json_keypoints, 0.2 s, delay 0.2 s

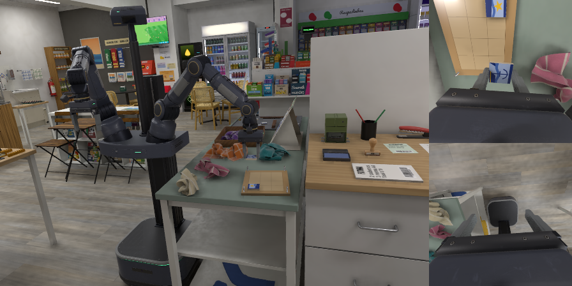R 446 5 306, 0 0 -100, 0 -100 0, 110. L 196 684 110, 0 0 -100, 6 -100 0, 49. Base. Camera 1492 956 576, -91 -31 -28, -31 95 -8
{"right": {"points": [446.1, 4.7, 425.6, 445.9, 69.5, 305.5, 445.9, -60.5, 305.7]}, "left": {"points": [196.3, 684.0, 229.6, 198.6, 649.5, 109.6, 194.1, 718.2, 109.5]}, "base": [0.0, 0.0, 0.000]}

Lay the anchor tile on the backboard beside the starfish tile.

{"right": {"points": [446.0, 4.8, 425.6, 445.8, 69.6, 305.5, 445.8, -60.4, 305.7]}, "left": {"points": [274.8, 706.8, 183.1, 279.1, 675.9, 63.1, 270.9, 738.3, 63.2]}, "base": [0.2, 0.0, 0.000]}
